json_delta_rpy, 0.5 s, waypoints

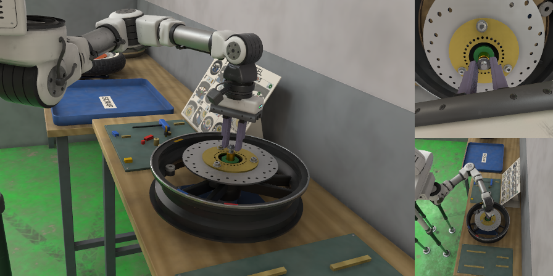R 660 -49 160, 0 0 -100, -64 77 0, 22. Base. Camera 249 -801 541, 38 83 -40, 92 -38 8

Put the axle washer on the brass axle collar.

{"arm": {"position": {"x": 0.1, "y": 0.0, "z": -10.1}, "rotation": {"roll": -0.1, "pitch": -0.5, "yaw": -0.6}, "grip": 0.00}, "base": {"forward": -0.3, "left": 0.2, "turn_left": 0.0}}
